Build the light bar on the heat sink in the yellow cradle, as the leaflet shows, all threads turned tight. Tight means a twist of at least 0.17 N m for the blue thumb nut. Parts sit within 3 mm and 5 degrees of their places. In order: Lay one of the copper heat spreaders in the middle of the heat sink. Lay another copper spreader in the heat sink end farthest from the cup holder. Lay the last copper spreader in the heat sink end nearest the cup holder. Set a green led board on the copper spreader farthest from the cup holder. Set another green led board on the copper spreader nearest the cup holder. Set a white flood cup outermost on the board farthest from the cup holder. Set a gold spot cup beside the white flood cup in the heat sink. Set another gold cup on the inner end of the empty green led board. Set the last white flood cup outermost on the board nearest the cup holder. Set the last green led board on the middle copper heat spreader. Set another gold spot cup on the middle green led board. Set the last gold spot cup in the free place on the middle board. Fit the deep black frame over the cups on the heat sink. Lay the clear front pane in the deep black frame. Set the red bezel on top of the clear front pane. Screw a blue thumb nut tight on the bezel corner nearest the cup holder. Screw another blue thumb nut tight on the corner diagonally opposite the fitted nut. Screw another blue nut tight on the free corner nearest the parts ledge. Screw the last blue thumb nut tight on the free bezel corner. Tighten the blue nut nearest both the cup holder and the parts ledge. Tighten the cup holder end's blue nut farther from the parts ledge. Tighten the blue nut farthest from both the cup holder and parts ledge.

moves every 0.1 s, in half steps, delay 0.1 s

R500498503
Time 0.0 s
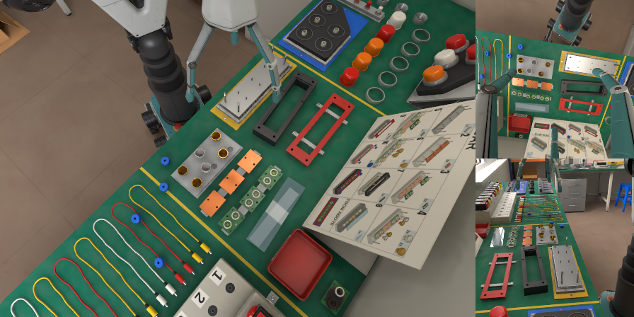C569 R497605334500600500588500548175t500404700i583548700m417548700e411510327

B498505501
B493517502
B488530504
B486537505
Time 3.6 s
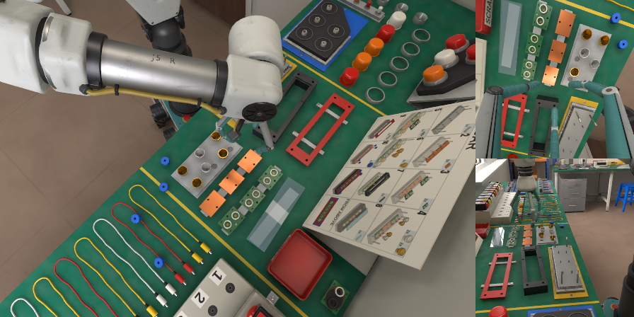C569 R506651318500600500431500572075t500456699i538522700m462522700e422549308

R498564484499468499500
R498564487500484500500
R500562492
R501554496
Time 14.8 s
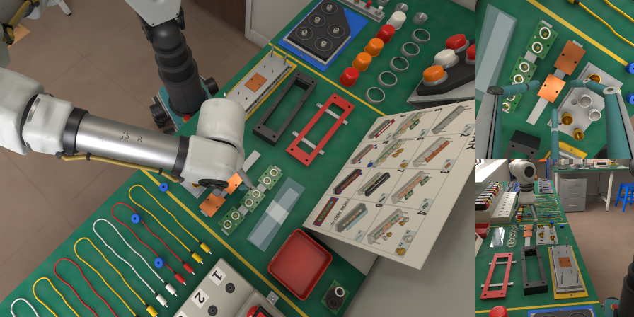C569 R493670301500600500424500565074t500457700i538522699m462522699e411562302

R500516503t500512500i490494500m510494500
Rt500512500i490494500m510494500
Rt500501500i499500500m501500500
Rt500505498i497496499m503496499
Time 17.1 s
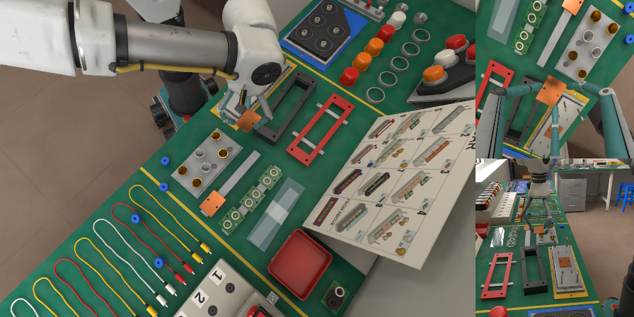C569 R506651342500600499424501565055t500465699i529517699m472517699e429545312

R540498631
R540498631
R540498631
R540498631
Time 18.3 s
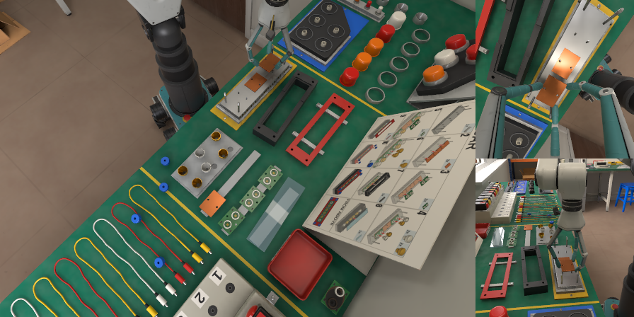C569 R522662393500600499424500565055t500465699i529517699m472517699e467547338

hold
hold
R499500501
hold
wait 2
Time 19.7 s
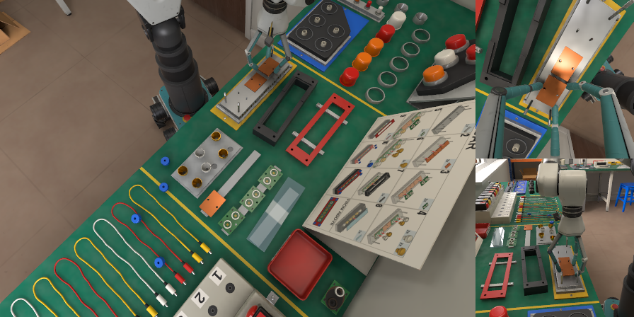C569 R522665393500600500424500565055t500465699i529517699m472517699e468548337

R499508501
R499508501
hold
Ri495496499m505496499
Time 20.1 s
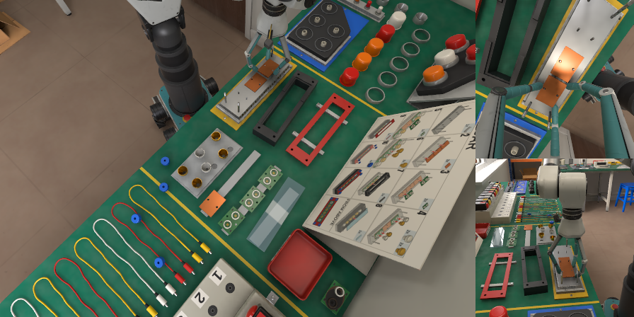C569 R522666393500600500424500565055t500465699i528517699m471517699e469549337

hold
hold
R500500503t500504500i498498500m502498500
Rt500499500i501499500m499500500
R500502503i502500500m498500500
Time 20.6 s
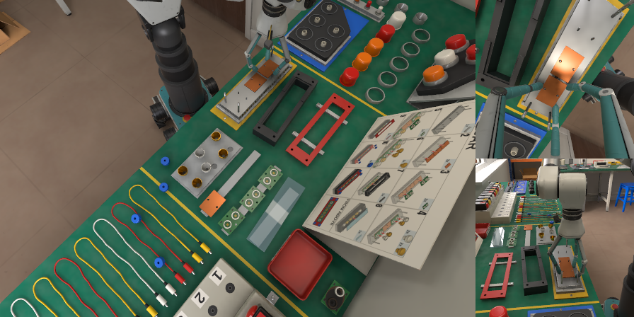C569 R522666393500600500424500565054t500464700i527518699m473518699e469549337

Rt500498500i503500500m497501500
Rt500498500i504501500m496501500
Rt500497500i504502500m495502500
Rt500494500i507503501m492503501
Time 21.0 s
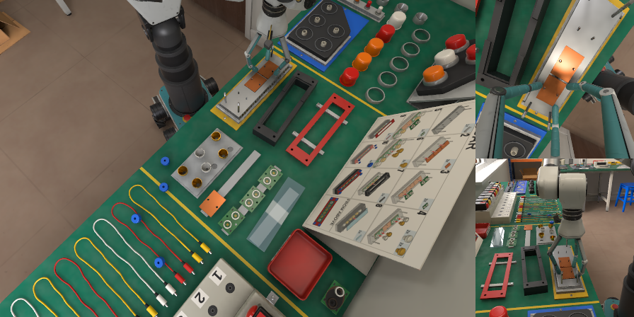C569 R522666393500600500424500565058t500463699i530518699m471518699e469549337

Rt500494500i508503501m492503501
Rt500495500i508503501m492503501
R500490500t500500501i507503501m493503501
R500474500t500502500
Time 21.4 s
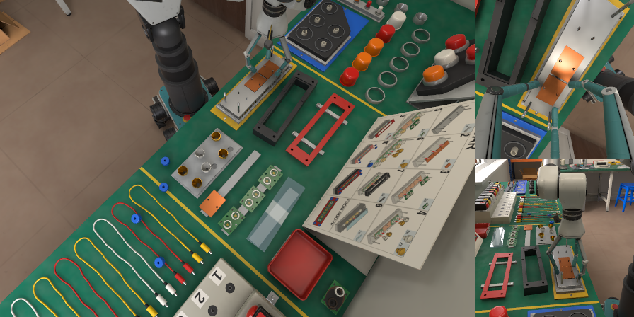C569 R522666393500600500424500565071t500456699i536521699m464521699e469549337

R497446497t500501500i504502500m496502500
R496416490t500499500i499500500m501500500e463454489
R484414465i498499500m502499500
R469434428t500499500
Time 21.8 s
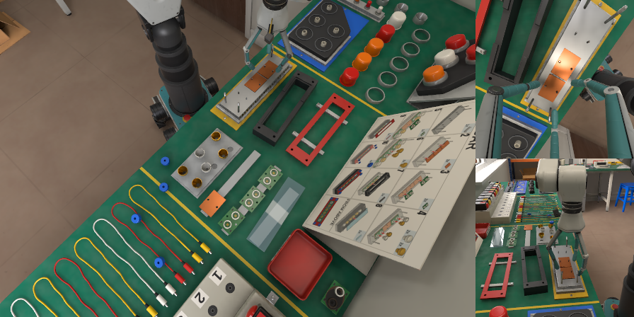C569 R522657392501600500424501565077t500457700i540523700m460523700e463543336

R456464396
R450484376
R448494372
R448498372
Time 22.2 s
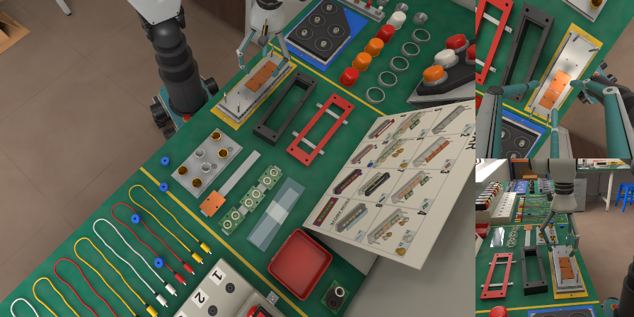C569 R515651375501600500424501565075t500456700i538522700m462522700e448541324

R448500372
R447500374
R447500374e402514452
R450498374
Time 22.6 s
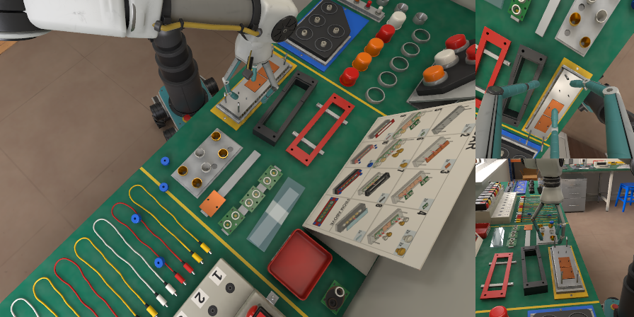C569 R506651353501600500424500565075t500456700i538522700m462522700e431544313

R450498374
R450498374
R450498374
R450498374
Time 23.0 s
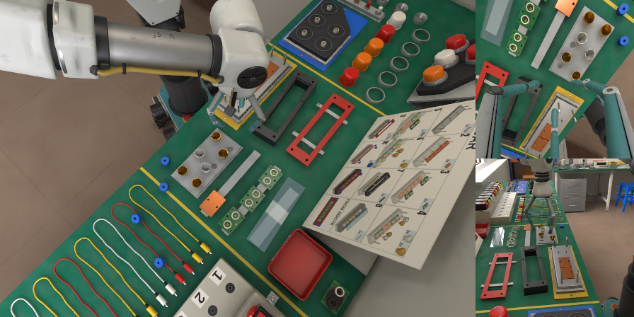C569 R497651331501600500424500565075t500456700i538522700m462522700e415547307

R450498374e423524481
R450502374e429526484
R450508374e440528487
R450518376e446534487
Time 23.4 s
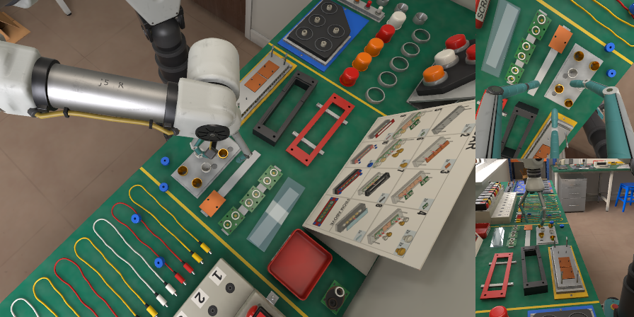C569 R489651309501600500424500565075t500456700i538522700m462522700e402551304

R454532383e457538487
R459552399
R469562426
R481562456
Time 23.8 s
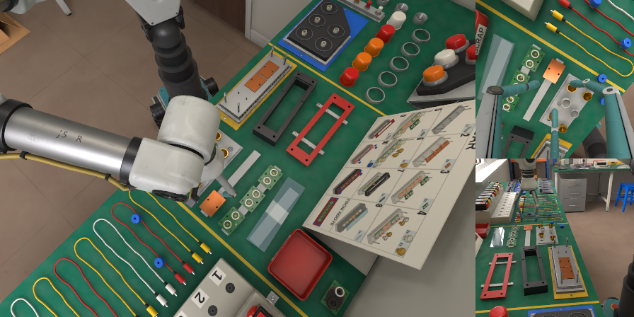C569 R481657289500600500424500565075t500456700i538522700m462522700e396558302

R493548482
R499528496
R501512501
hold
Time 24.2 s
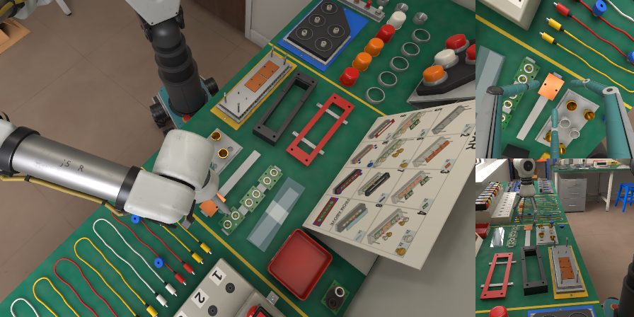C569 R479665285500600500424500565075t500456700i538522700m462522700e397562301

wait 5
R503496503
hold
hold
R501510504
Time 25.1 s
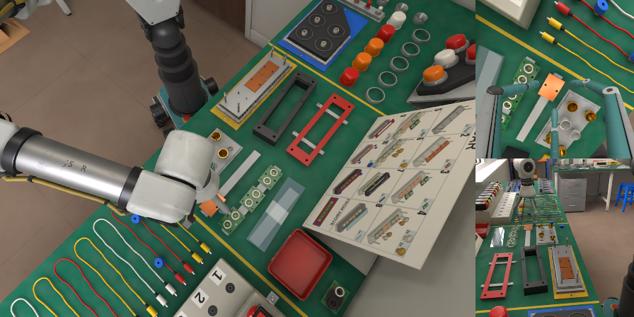C569 R480666285500600500424501565075t500456700i538522700m462522700e397562301

R501522504
R501532504
R503532503t500503500i497498500m503499500
R501524501t500508500i492496500m508496500
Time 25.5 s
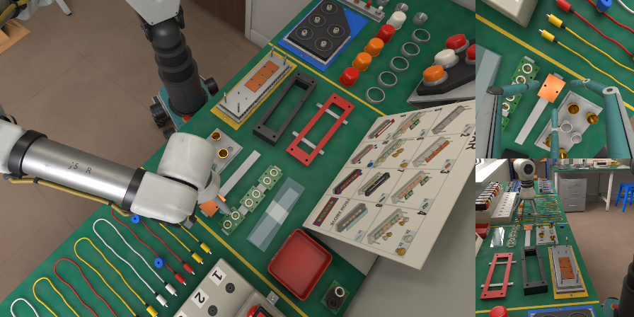C569 R480670285500600500424500565075t500456700i538522700m462522700e398564301

R501516501t500512500i489494500m511494500
Rt500512500i489494500m511494500
Rt500502500i499499500m501499500
Rt500505498i497496498m503496498
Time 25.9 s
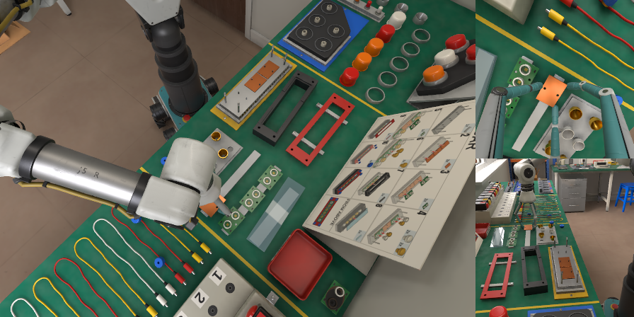C569 R480672285500600500424501565055t500465700i528518700m472519700e398565300

Rt500506498i496494498m503494498
Rt500508498i494493498m505493498
Rt500507499i496494499
Ri497494499m504494499
hold
R500488503
R500472503
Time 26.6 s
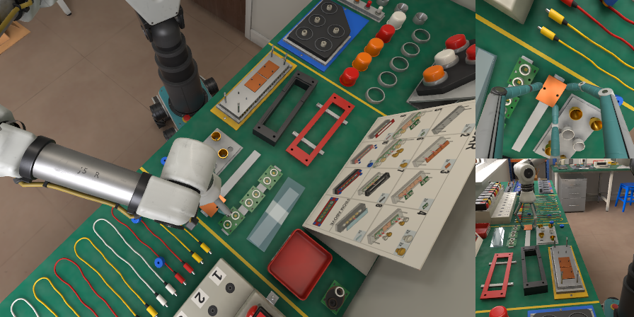C569 R480672285500600500424500565054t500465699i527517699m473517699e398565300

R502446510i498494499m502494499
R506420523e493458510
R512408545
R518410573
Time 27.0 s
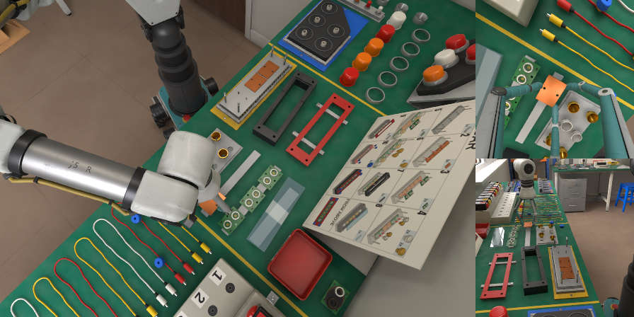C569 R480664287501600499424501565054t500464699i528517699m472517699e397559302

R526426600
R529446617
R532464625
R533480630
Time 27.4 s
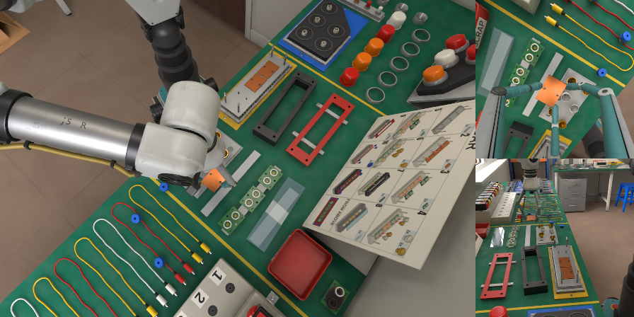C569 R484652303501600499424501565054t500464699i528517699m472517699e400551304

R535488631e551472513
R533494632e558474515
R533496632e564474517
R533498632e567478517
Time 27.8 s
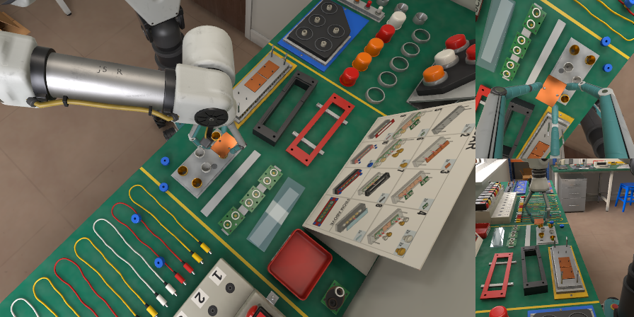C569 R490650325500600499424501565054t500464699i528517699m472517699e410546307

R533498632e574480521
R535498631e580480527
R532500631e584482531
R533502630e587482537
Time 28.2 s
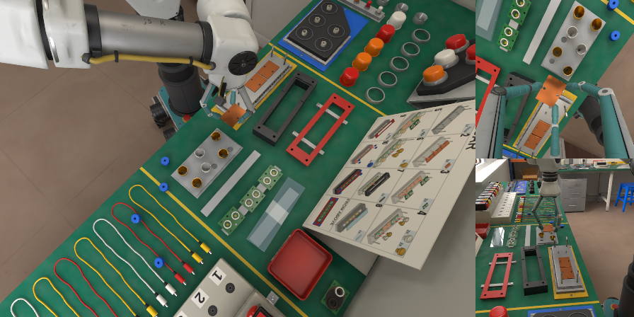C569 R495651347500600499424501565054t500464699i528517699m472517699e424542312

R530518618
R526542597
R517560566
R508560535
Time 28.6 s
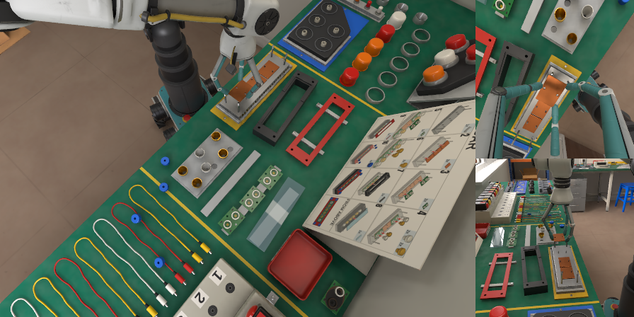C569 R501656366500600499424501565054t500464699i528517699m472517699e439542318

R502546516
R499528504
R499514501
hold
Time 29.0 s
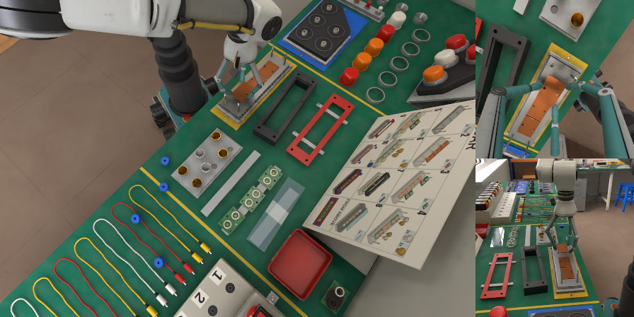C569 R501663368500600500424500565054t500464699i528517699m472517699e443545318

hold
hold
R501502504
R501508504
R500510503
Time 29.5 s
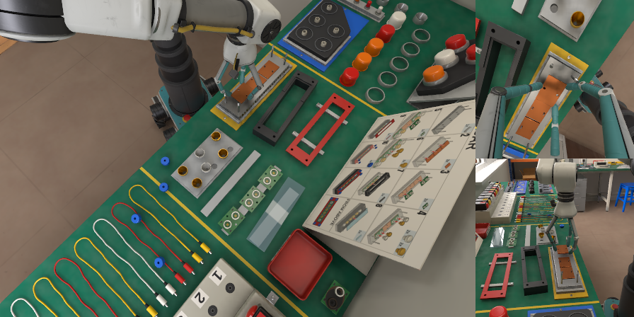C569 R501664368500600500424500565054t500464699i528517699m472517699e443546318

R500510503
R501506501
R500506503
R501504501
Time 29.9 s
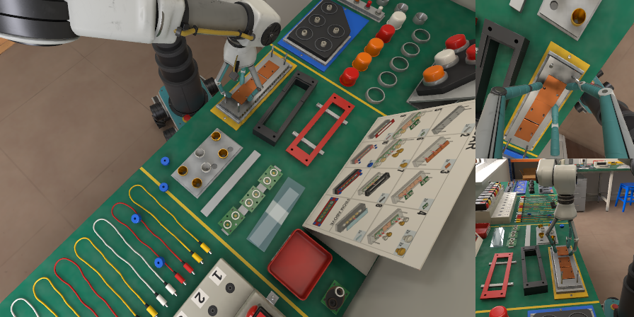C569 R501665368500600500424500565054t500464699i528517699m472517699e444546318

Ri494496499m506496499
hold
hold
Ri497495499m503494499
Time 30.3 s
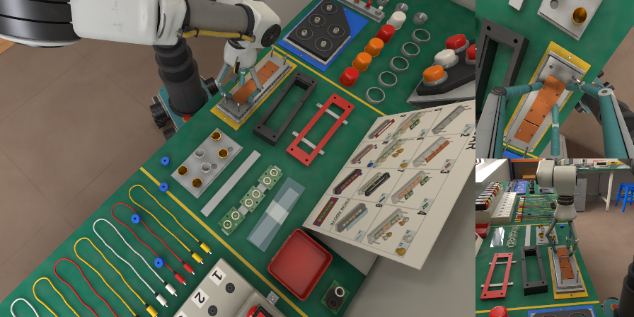C569 R501666368500600500424500565052t500464699i525517699m475517699e444547318

hold
hold
Ri497495499m503496499
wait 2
R500502503t500504500i498498500m502498500
Rt500499500i500500501m500499500
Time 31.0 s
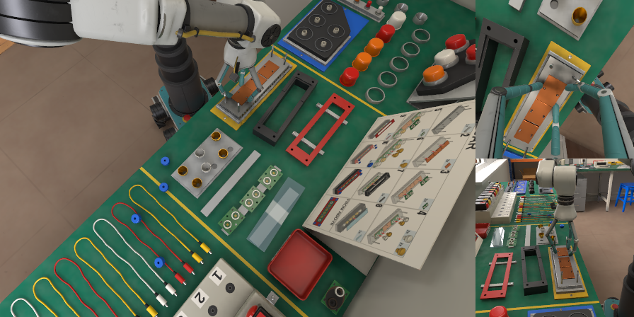C569 R501666368500600500424500565052t500464699i525517699m475518699e444547318

Ri501500500m499500500
Rt500498500i502501500m498501500
Rt500498500i503502500m497501500
Rt500497500i504502500m496502500
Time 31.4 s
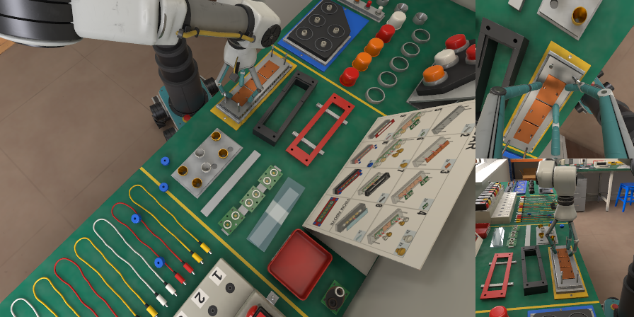C569 R501666368500600500424500565055t500462700i526518699m473518699e444547318

Rt500494500i510505500m490504500
Ri512504501m489504501
Rt500498500i512504501m489503501
R500490503t500501500i508502501m492502501
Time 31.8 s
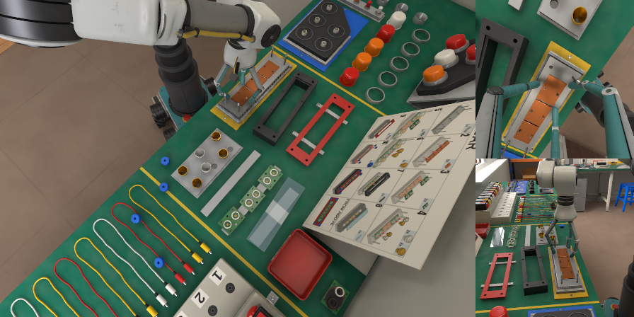C569 R501666368500600500424500565073t500457700i537522699m463522699e444547318

R500474503t500502500i506501500
R501446499t500499500i503501500
R504418490i498499500m502500500
R512414464i496499500m503499500
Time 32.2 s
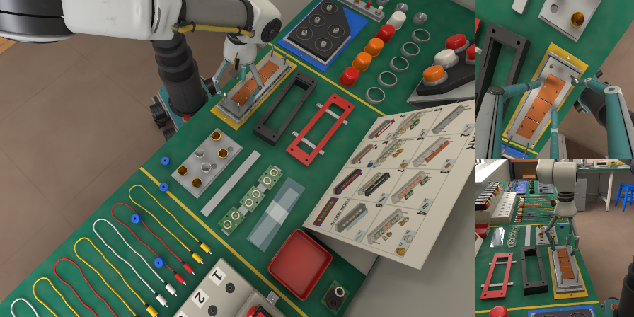C569 R501657367500600500424501565078t500457700i540524700m460523700e441544318

R523434427e447486482
R534462393
R537484375
R539494371
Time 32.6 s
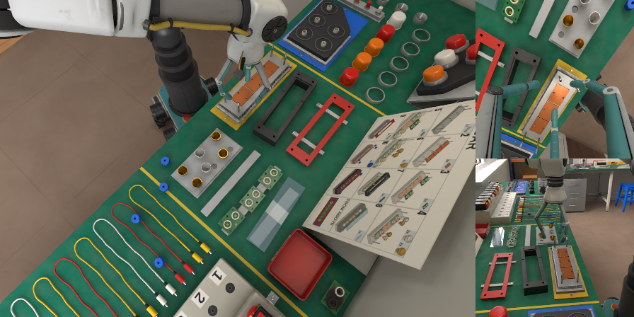C569 R506651352500600500424500565075t500456700i538522700m462522700e433543315

R539498371
R539500371
R539504371
R539510371e505540486
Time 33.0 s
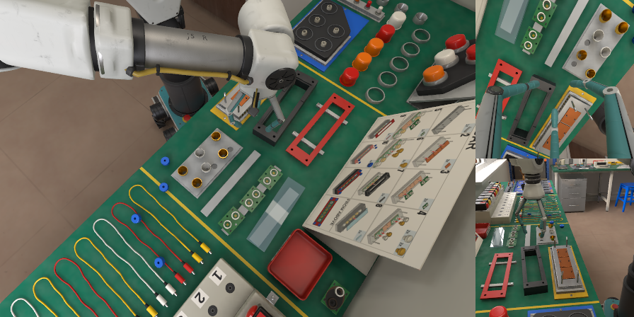C569 R512651330500600500424500565075t500456700i538522700m462522700e430550310

R537520372e511542488
R535536383
R532554400
R523564427
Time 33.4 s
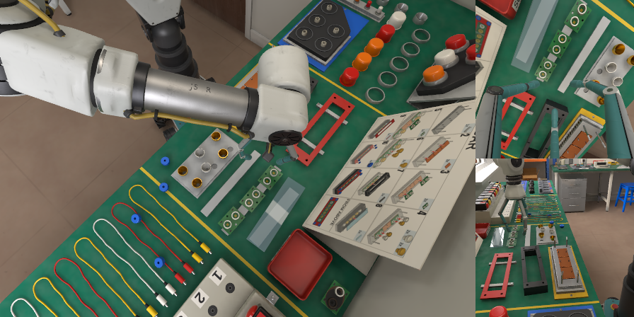C569 R519658308500600500424500565075t500456700i538522700m462522700e433558308

R515560459
R508546483
R503528497
R500514500
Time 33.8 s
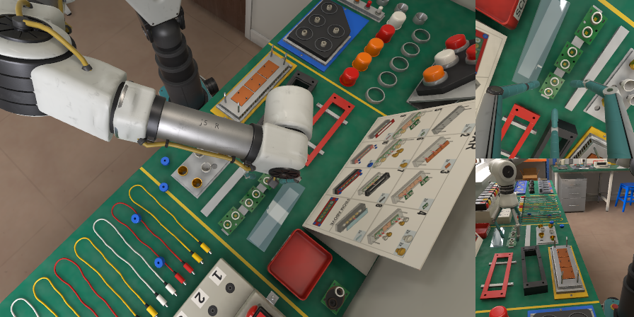C569 R520666304500600500424500565075t500456700i538522700m462522700e435564307

hold
hold
hold
R500510503t500503500i498498500m503499500
R499522504t500502500i498499500
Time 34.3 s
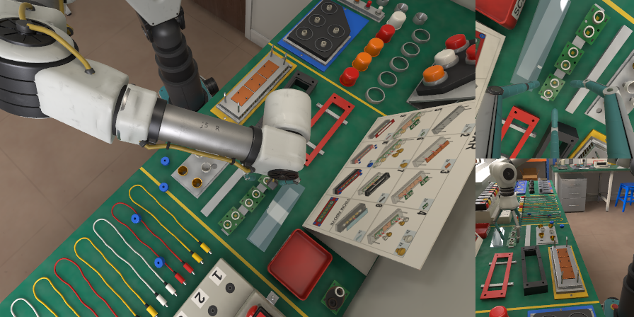C569 R520666304500600500424501565074t500457700i538522700m462522700e435565307

R499532504
R500534503t500504500i496498500m503498500
R500526503t500505500i495497500m505497500
R500516503t500505500
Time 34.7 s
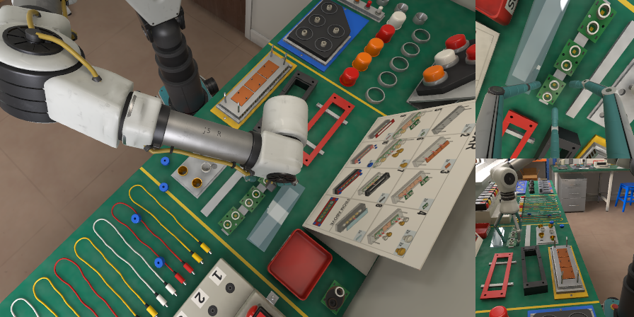C569 R520672304500600500424500565065t500462700i534519700m466520700e436568307

R500506503t500505500i495497500m505497500
Rt500501500i495497500m505497500
Ri499499500m501499500
Rt500502499i499499499m502498499
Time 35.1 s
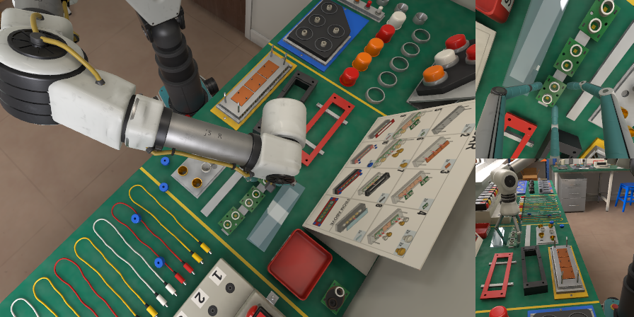C569 R520673304500600500424500565059t500463700i530518700m469518700e436568307

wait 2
Rt500502500m502499500
hold
R501488501
R500472503
R502444510
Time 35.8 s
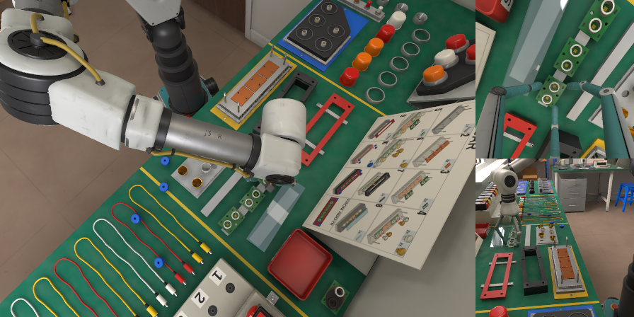C569 R520673304500600500424500565058t500463699i530518699m470518700e436568307

R500416525
R501404551e493442513
R501408582e502436518
R503426609
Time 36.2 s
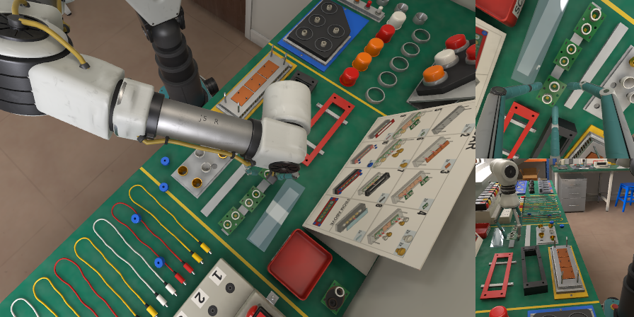C569 R520658310501600499424501565058t500463699i530518699m470518700e434558309

R505448627
R505468636501500501500
R505482639
R505490641
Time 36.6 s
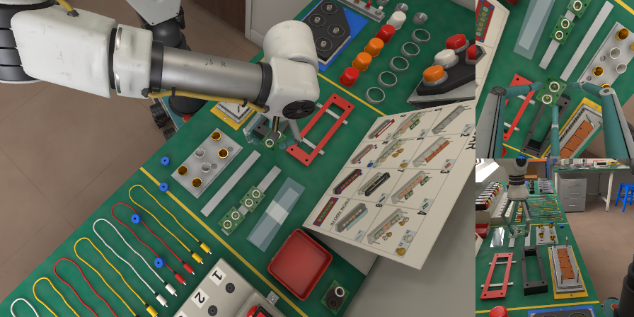C569 R520651329500600499424501565058t500463699i530518699m470518700e438551313

R502496641e543474533
R504498643
R504498643
R505500641
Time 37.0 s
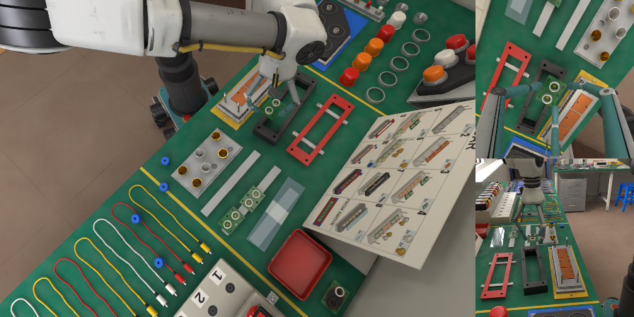C569 R521651353500600499424500565058t500463699i530518699m470518700e446546320

R504500640
R504500640
R504502640
R504518629
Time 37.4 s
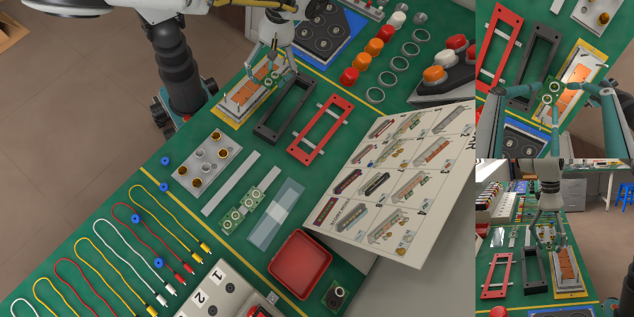C569 R522651379500600500424500565058t500463699i530518699m470518700e457543329

R502544605e562510554
R503562572
R502564538
R502550516
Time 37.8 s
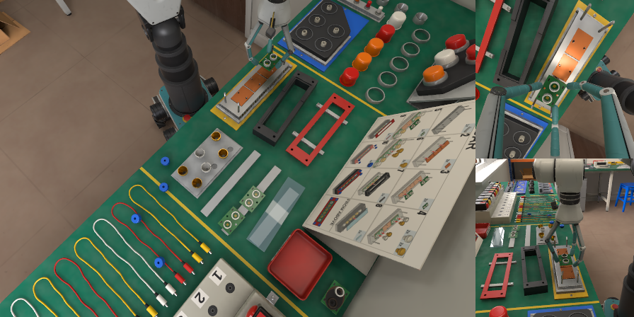C569 R522658393500600500424500565058t500463699i530518699m470518700e466545338

R499532504
hold
R499506501
hold
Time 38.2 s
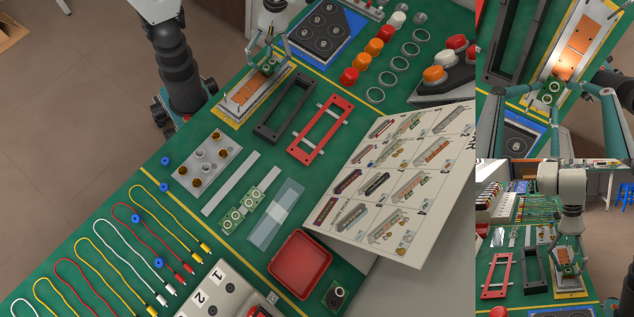C569 R522664394500600500424500565058t500463699i530518699m470518700e468547338

hold
hold
R500502503
R501506501
R501508501
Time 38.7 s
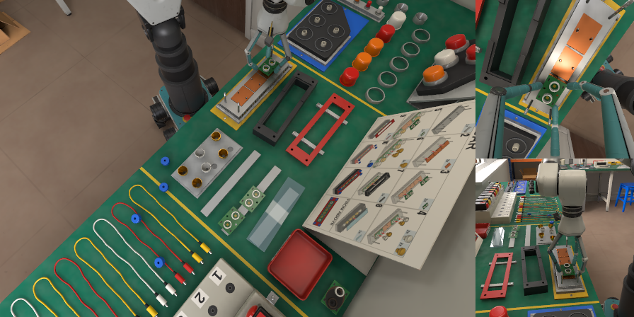C569 R522664393500600500424500565058t500463699i530518699m470518700e468548338

R500508500
R499506501
R500506503
hold
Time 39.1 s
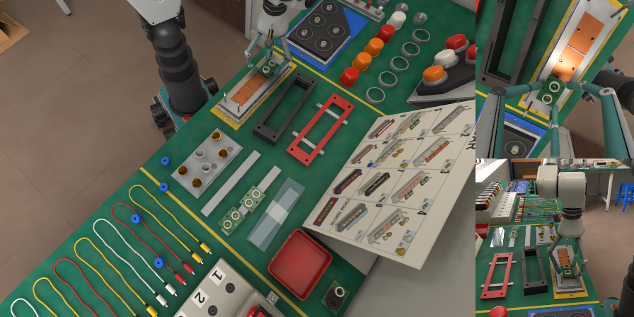C569 R522666393500600500424500565058t500463699i530518699m470518700e469549338

hold
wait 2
Rt500501500i501500500m499500500
R499500501t500497500i504501500m496501500
Rt500495500i506502500m494502500
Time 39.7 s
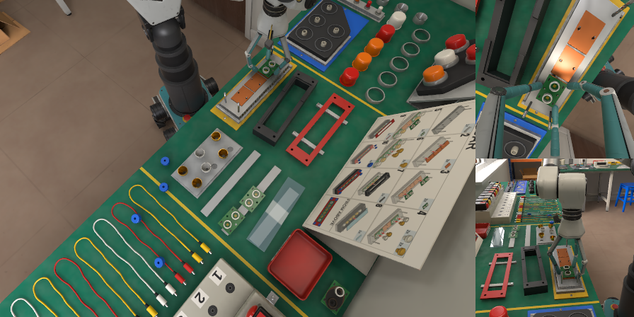C569 R522666393500600500424500565061t500462699i532519699m469518699e469549338

Rm494503500
Rm494503500
Rm495502500
hold
